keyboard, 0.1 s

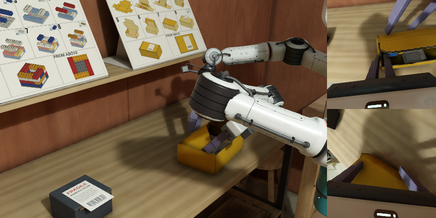R 112 527 1142, -24 91 -34, 22 39 89, 128. L 154 525 997, -53 76 38, 57 -1 82, 16. Base. Camera 618, 0 37 93, 100 -1 0

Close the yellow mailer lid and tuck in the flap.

L> d6 r2 s4 k1 l1
